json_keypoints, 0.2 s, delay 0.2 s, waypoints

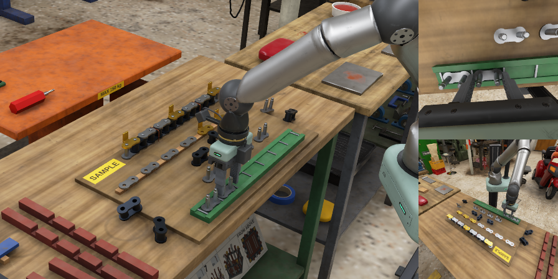R 542 53 50, 0 0 -100, -61 -79 0, 51. Camera 727 1237 887, -10 -85 -52, -99 7 8
{"arm": {"points": [542.0, 52.5, 170.3, 563.5, 81.0, 50.3, 520.4, 24.9, 50.2]}}

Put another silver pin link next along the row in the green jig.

{"arm": {"points": [548.7, 35.8, 231.8, 571.7, 67.0, 111.7, 524.4, 5.4, 111.8]}}
